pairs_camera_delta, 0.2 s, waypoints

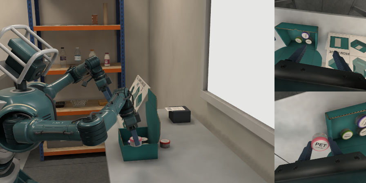R -5 208 1340, 29 92 26, -16 -22 96, 50. L -135 41 1600, 42 88 20, -2 -22 98, 85. Base. Camera 1414, -1 -98 -22

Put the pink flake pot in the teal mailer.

R: position x=-3 y=-19 z=+45 rotation rx=+0.4 ry=-0.1 rz=+0.3 grip=-10 | base forward=+0 left=+0 turn_left=+0.0
